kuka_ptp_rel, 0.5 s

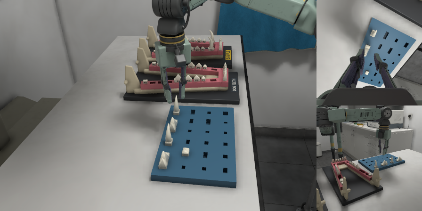R joints 24 107 -85 96 -73 93 -38, 692 225 126, 0 0 -100, -94 -35 0, 27. Torso joints 617. Camera 599 960 538, 16 -84 -52, -99 -15 -7

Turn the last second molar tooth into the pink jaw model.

PTP_REL {A1 -15.87, A2 0.77, A3 -5.29, A4 -7.16, A5 0.36, A6 -2.77, A7 26.35}
